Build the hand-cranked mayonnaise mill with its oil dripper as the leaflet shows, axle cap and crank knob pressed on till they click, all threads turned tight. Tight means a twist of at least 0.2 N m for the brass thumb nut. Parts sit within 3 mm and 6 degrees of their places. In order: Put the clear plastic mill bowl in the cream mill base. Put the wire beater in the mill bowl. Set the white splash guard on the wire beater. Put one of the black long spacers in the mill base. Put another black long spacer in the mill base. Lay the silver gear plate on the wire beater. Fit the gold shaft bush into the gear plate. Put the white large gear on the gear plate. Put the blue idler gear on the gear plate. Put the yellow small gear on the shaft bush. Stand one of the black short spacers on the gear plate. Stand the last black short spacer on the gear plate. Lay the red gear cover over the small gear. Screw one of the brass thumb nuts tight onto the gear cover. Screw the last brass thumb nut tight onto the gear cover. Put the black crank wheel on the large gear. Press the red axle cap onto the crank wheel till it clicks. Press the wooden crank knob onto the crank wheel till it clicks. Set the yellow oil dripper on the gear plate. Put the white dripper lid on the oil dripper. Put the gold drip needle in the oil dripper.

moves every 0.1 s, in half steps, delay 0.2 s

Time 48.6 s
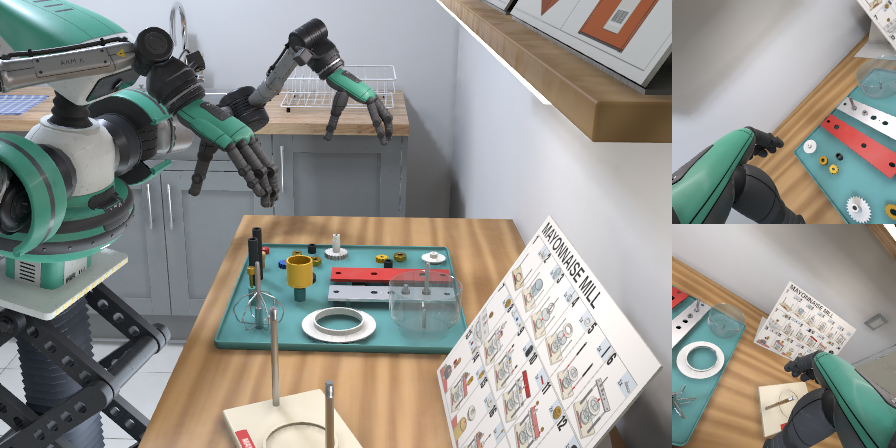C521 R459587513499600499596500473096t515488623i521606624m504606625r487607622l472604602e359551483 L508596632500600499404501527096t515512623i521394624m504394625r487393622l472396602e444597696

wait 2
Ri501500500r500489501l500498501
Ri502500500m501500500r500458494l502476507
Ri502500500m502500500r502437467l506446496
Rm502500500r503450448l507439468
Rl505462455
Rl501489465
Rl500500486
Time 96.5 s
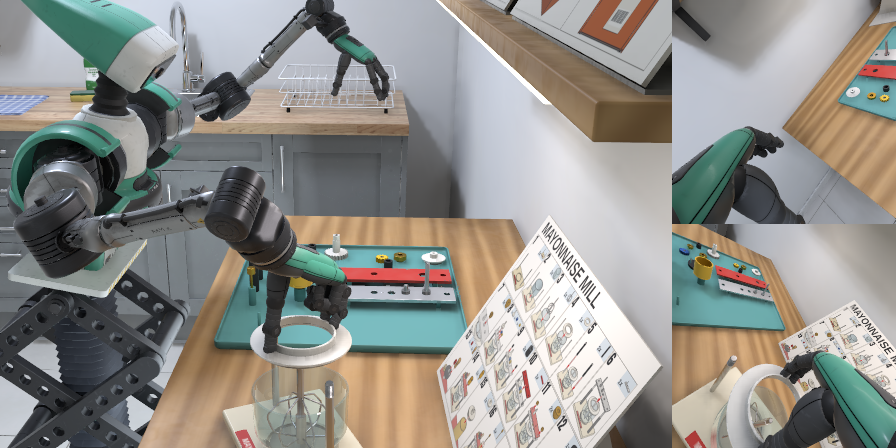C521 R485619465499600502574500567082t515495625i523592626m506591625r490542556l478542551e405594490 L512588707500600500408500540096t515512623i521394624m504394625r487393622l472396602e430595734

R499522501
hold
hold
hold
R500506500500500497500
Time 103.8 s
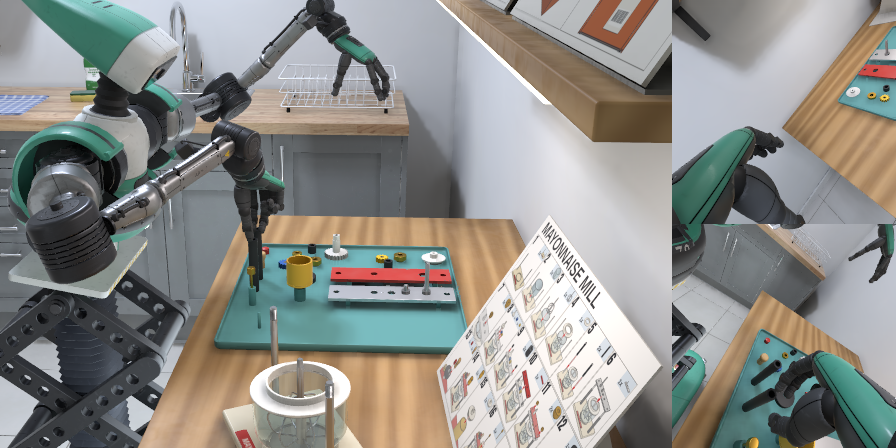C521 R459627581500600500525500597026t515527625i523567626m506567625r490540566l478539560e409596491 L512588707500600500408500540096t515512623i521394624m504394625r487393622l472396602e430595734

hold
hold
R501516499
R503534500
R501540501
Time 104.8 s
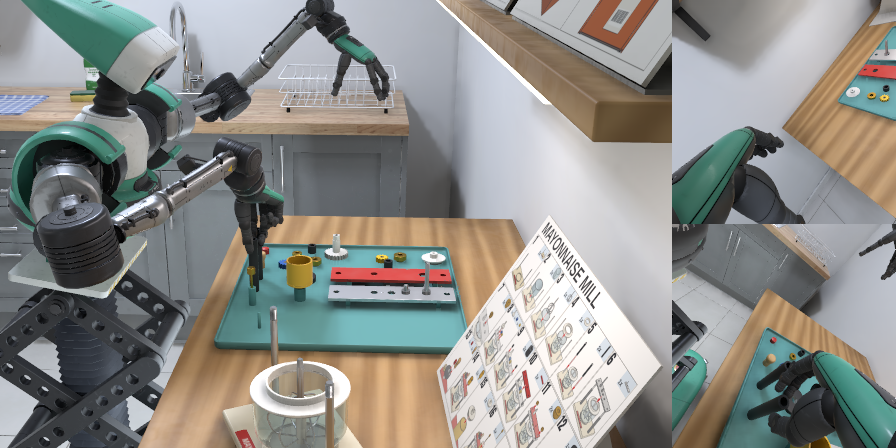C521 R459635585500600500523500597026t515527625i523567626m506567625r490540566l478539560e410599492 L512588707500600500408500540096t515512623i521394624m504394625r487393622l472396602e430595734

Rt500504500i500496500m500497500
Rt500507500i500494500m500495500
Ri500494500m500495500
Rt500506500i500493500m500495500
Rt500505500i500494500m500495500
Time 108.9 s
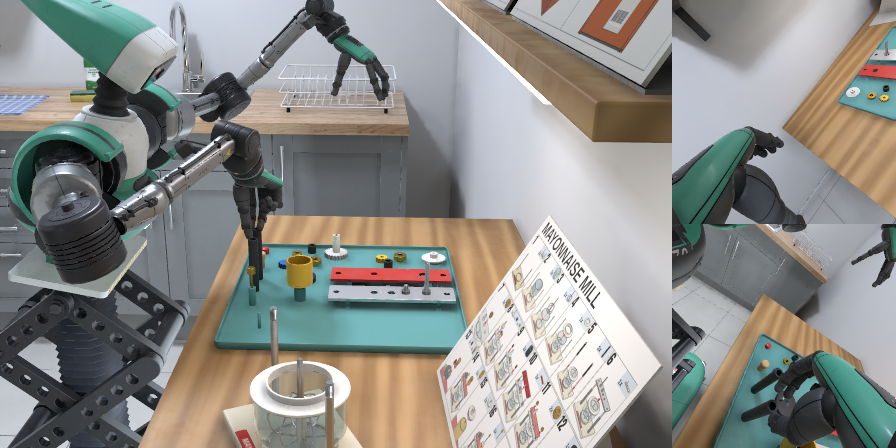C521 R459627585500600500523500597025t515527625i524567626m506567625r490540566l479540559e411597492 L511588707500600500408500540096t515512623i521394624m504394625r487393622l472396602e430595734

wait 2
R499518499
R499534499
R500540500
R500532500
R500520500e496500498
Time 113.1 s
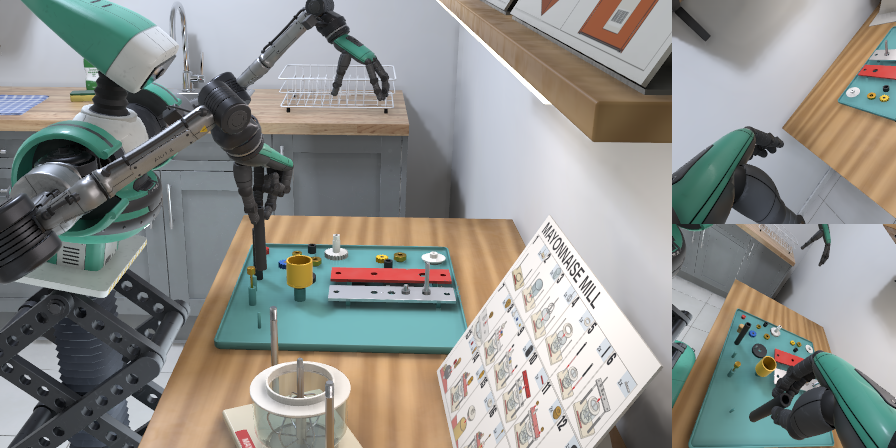C521 R466604538500600502543498590008t514535624i524558626m506559625r490543556l478542551e390594488 L511588707500600500408500540096t515512623i521394624m504394625r487393622l472396602e430595734

R520472388499514501500
R517472388499514501500
R519472389499514501500
R519472389499514499500e531490502
R518476398499512499500e534486505
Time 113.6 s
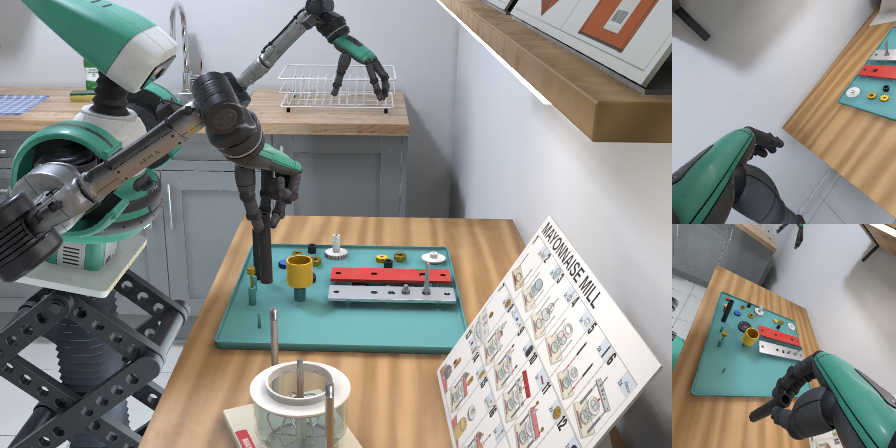C521 R470598512500600502552498585008t514535624i524558626m506559625r490543556l478542551e390594488 L512588707500600500408500540096t515512623i521394624m504394625r487393622l472396602e430595734

R515482409497512500500e535484506 Le504502499
R512492430499508501500e531490507
R510498451499506501500e524494506
R507500475e511494503
R502500490497502500500t502512496i498492497m500495498
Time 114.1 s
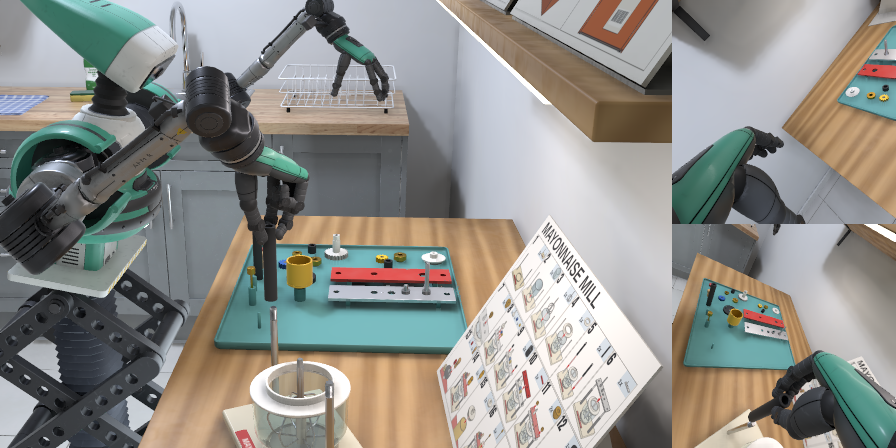C521 R473592486500600503561497579008t515535624i524557626m506559625r490543556l478542551e398592489 L511588706500600500408500540096t515512623i521394624m504394625r487393622l472396602e430596734

Rt502510497i499493497m500496498
hold
R501502501i498494498m500496499
R501508501503500500500
R500512503506500500500
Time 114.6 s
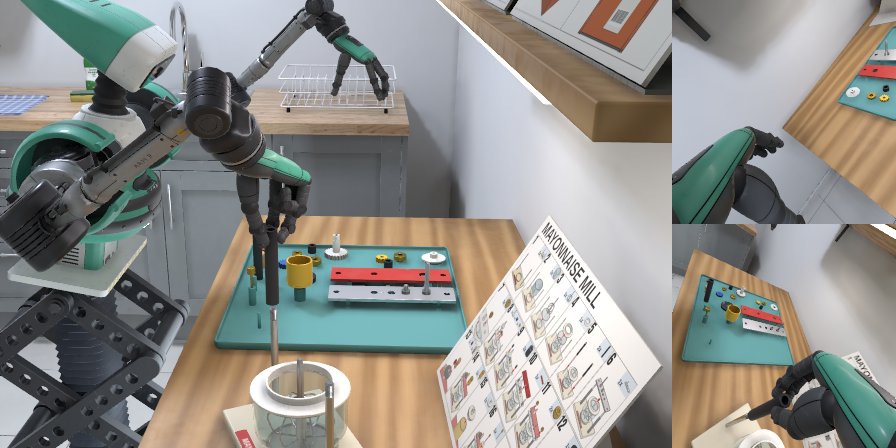C521 R474593484500600502562498578008t515535624i525557625m506559625r490543556l478542551e399591489 L511588707500600500408500540096t515512623i521394624m504394625r487393622l472396602e430595734

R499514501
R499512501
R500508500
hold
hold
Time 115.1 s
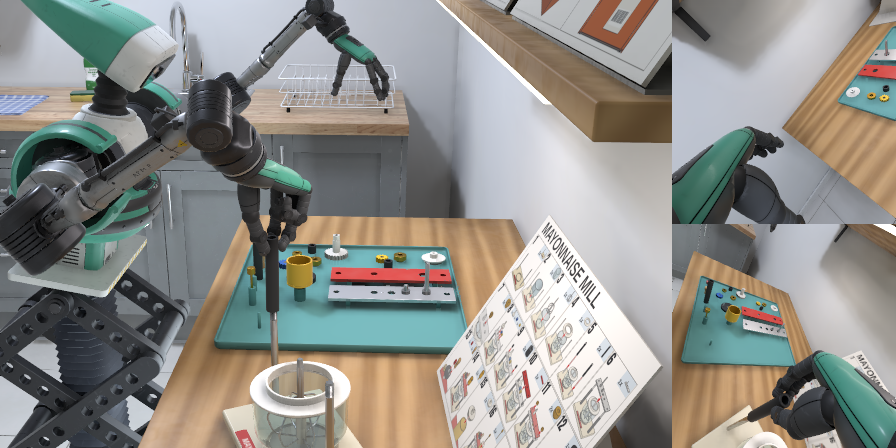C521 R474596485500600505562496578009t515535624i524558626m506559626r490543556l478542551e398592489 L511588706500600500408500540096t515512623i521394624m504394625r487393622l472396602e430595734

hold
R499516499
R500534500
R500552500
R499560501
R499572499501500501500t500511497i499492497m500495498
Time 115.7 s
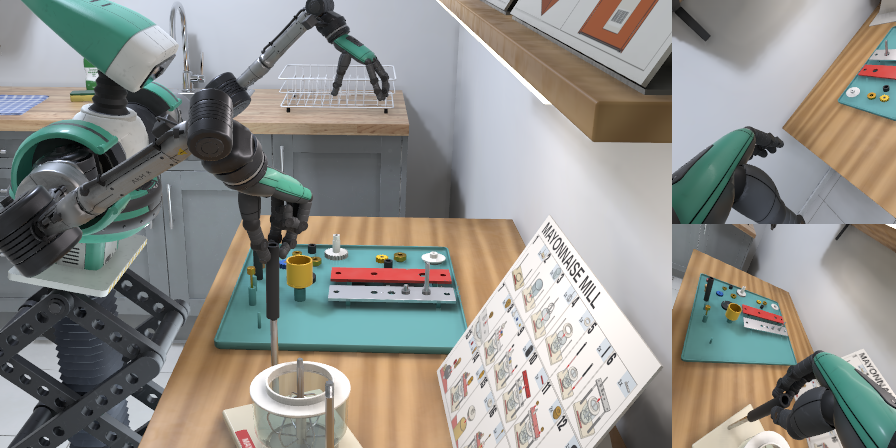C521 R474599485500600504562496578008t515535624i524558626m506559626r490543556l478542551e396593488 L512588707500600500408500540096t515512623i521394624m504394625r487393622l472396602e430595734

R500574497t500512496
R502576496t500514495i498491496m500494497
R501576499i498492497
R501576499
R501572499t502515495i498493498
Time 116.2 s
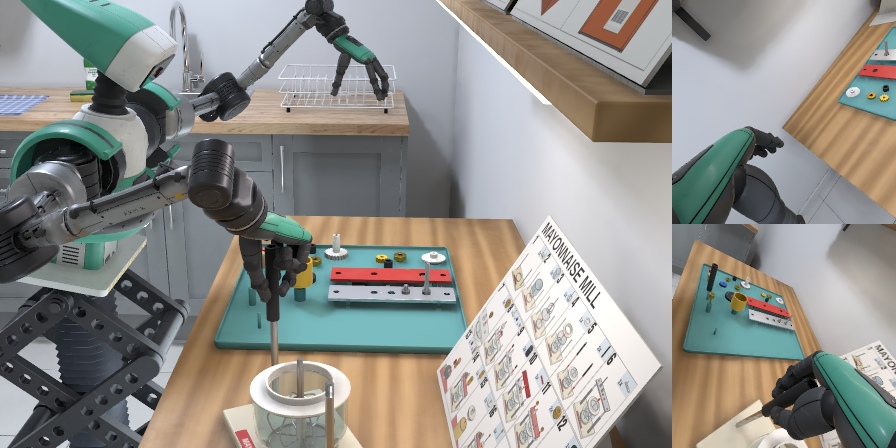C521 R474614485500600505562496578008t515535624i524556625m506558625r490543556l478542551e389595488 L511588707500600500408500540096t515512623i521394624m504394625r487393622l472396602e430595734

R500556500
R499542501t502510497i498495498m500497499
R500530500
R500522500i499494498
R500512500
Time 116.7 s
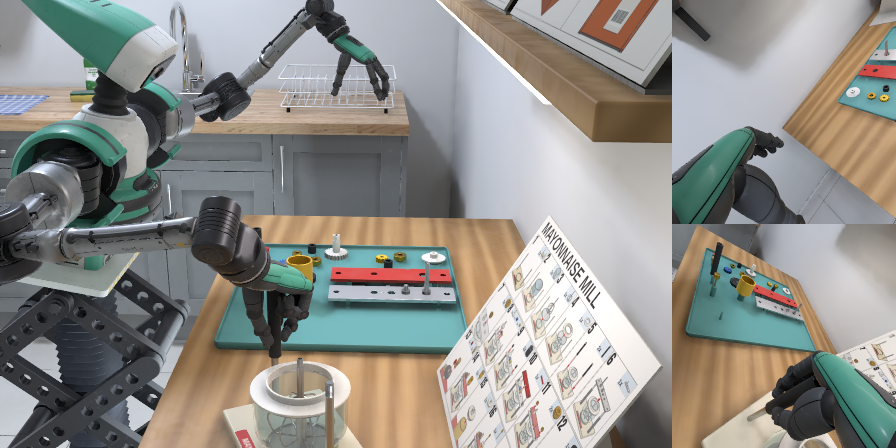C521 R474630485500600505562496578008t514535624i524557625m506559625r490543556l478542551e385596487 L511588707500600500408500540096t515512623i521394624m504394625r487393622l472396602e430595734

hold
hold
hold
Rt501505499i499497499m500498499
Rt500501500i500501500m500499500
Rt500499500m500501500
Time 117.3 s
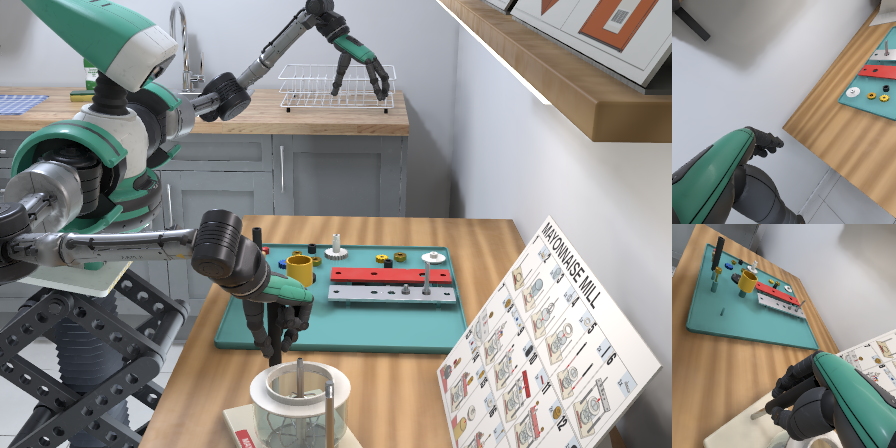C521 R474633485500600505562496578008t514535624i524557625m506559625r490543556l478542551e384596487 L512588707500600500408500540096t515512623i521394624m504394625r487393622l472396602e430595734

Rt500499500i500502500m500502500
Rt500498500i500502500m500503500
Rt500497500i500503500m500503500
Rt501494500i500508500m500507500r500500503l500499501
Ri499507500m500505500r500499504l501497503
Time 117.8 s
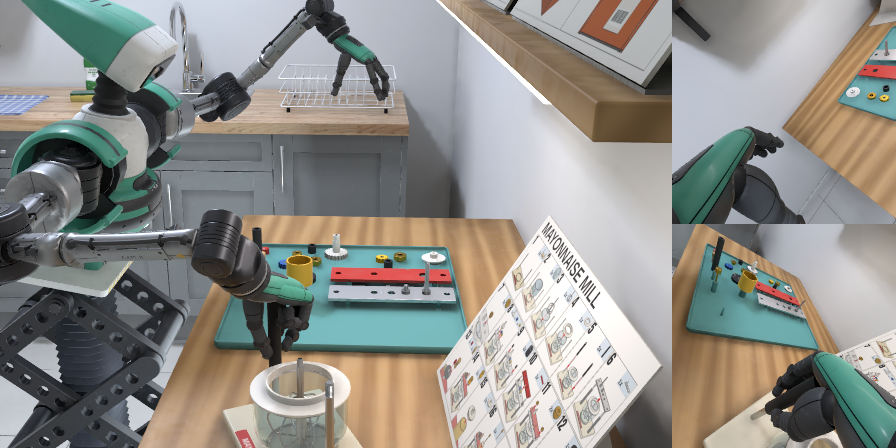C521 R474633485500600505562496578014t514532625i525560626m506562625r490543556l478542551e384596487 L512588707500600500408500540096t515512623i521394624m504394625r487393622l472396602e430595734

Rm501503500r500498507l501498505
Rl500499503
Rr499500503l500500502
Rr500500502l500500502
Rr500500502
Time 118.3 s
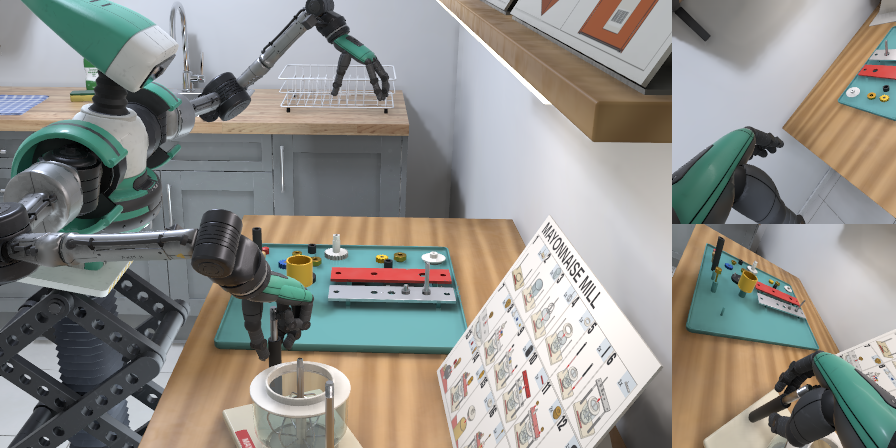C521 R474633485500600505562496578026t515527625i524567626m506567625r490541563l478539556e384596487 L512588707500600500408500540096t515512623i521394624m504394625r487393622l472396602e430595734

Rl500500502
Rr500500502
Rl500500502
hold
R500488500l501500501
R500470500
R500446503
R498424507
R497418524500498500500
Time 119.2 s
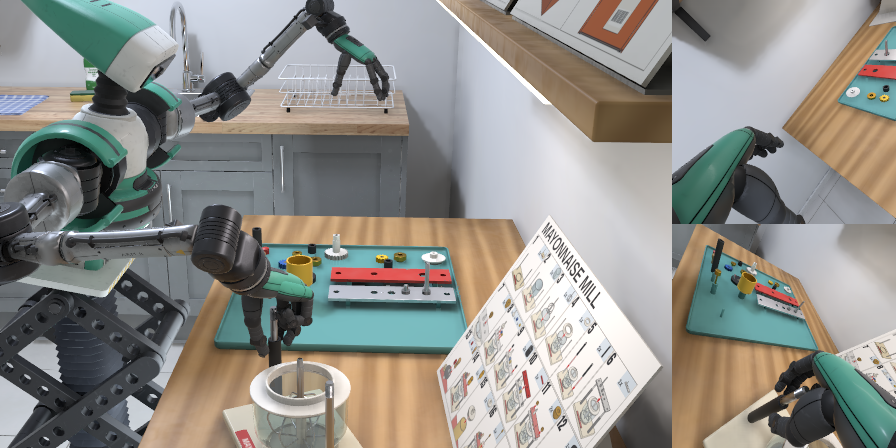C521 R474631485500600505562496578026t515526625i524567626m506567625r490541566l479539560e384596487 L512588706500600500408500540096t515512623i521394624m504394625r487393622l472396602e430595734

R493426549500494500500
R489452577499490501500
R486484598497488500500
R486508610500488500500
R485516613500488500500
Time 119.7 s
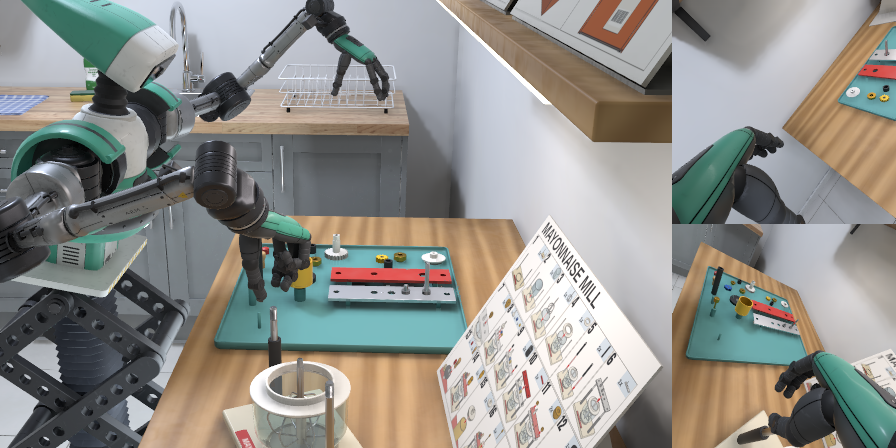C521 R473614492500600505560496580026t515526625i524567626m506567625r490541566l479539560e386595487 L512588706500600500408500540096t515512623i521394624m504394625r487393622l472396602e430595734

R484516614500488500500
R484516614500488500500
R484514614500488500500
R484514614500488500500
R484516614501486499500
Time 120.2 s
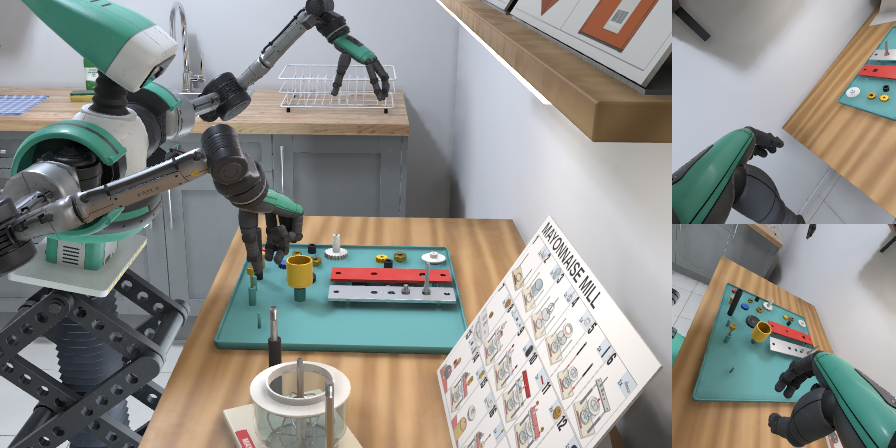C521 R469616522500600502550498586026t515526625i524567626m506567625r490541566l479539560e382595488 L512588706500600500408500540096t515512623i521394624m504394625r487393622l472396602e430595734

R484516614503486500500
R484514614500488500500
R484514614500488500500e554504503
R485514613500488500500e561500505
R485514613500488500500e567496509
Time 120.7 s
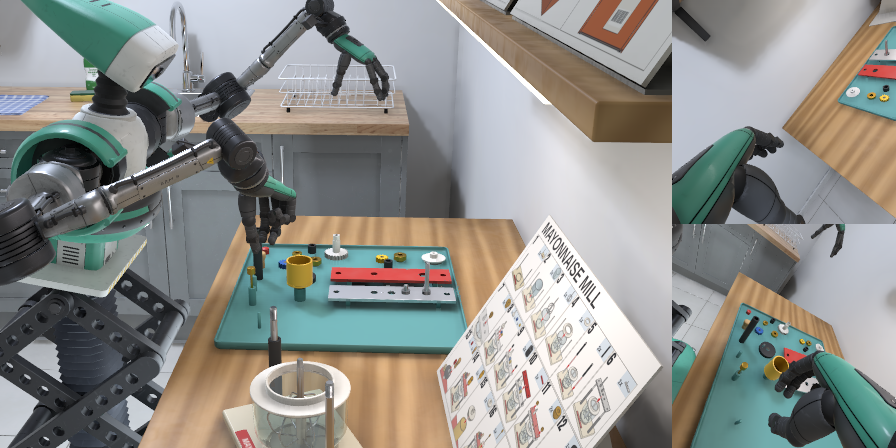C521 R465620551499600501540499592026t515526625i524567626m507567625r490541566l479539560e389596488 L511588706500600500408500540096t515512623i521394624m504394625r487393622l472396602e430595734

R484516614500488500500
R484514614500486500500
R484514608501488499500 L500498500
R485514597501490499500
R487514579501492499500
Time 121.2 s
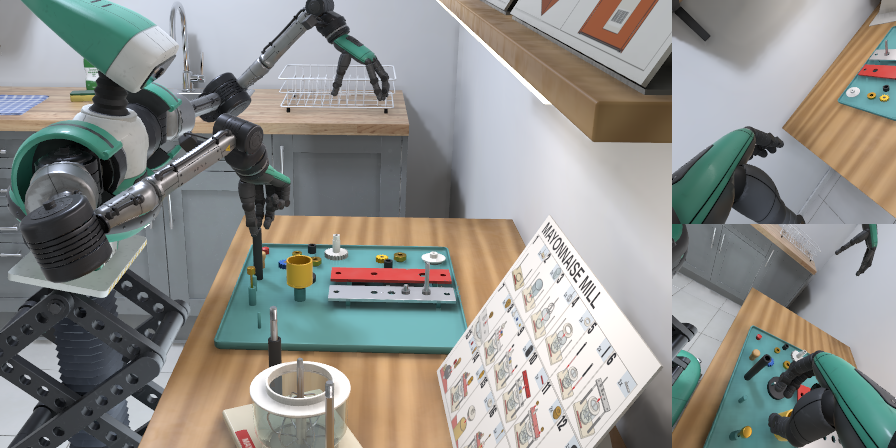C521 R462624580499600500530500595026t515526625i524567626m507567625r490541566l479539560e409596492 L512588707500600500408500540096t515512623i521394624m504394625r487393622l472396602e430595734

R493514558500492500500
R495510534
R499504514
hold
hold
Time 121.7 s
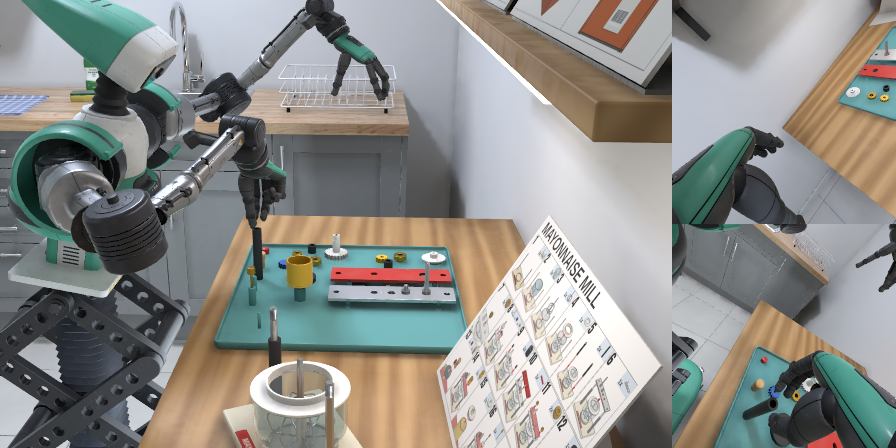C521 R459627598499600500523501597026t515526625i524567626m507567625r490541566l479539560e424596499 L512588707500600500408500540096t515512623i521394624m504394625r487393622l472396602e430595734

hold
R499516499e495498497
R499534499
R499538499
R500532500
